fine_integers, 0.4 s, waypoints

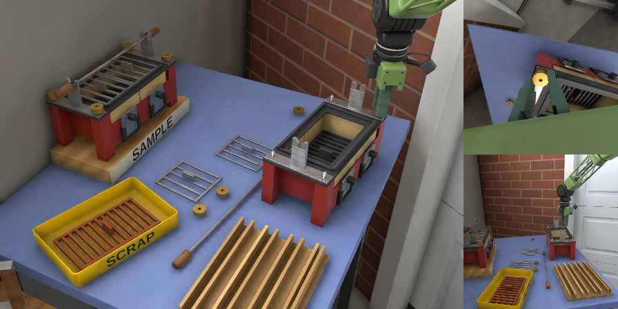R 923 -264 126, 0 0 -100, -92 39 0, 25. Base. Camera 66 416 797, 74 -29 -60, -36 -93 1
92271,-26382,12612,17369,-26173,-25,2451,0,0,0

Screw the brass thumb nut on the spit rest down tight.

92194,-26515,12626,7846,-30422,-36,42,0,0,2
